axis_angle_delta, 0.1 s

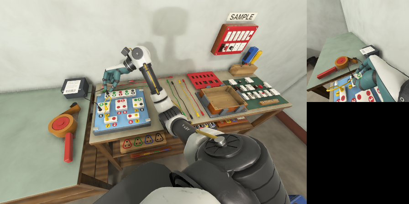R 541 -150 180, -31 63 -71, 90 45 0, 6, tips 15 32 124, 15 62 125, 6 43 74, -10 40 66, -21 39 60. Base. Head -38 46. Camera 96 -53 578, 48 -42 -77, -61 -79 5

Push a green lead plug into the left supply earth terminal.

position: 0.1 -2.7 0.0; rotation: -0.67 -0.68 0.31 2.4; thumb: 0.0 0.0 0.0; index: 0.0 0.0 0.0; middle: 0.0 0.0 0.0; ring: 0.0 0.0 0.0; little: 0.0 0.0 0.0
base: 0.0 0.0 0.0
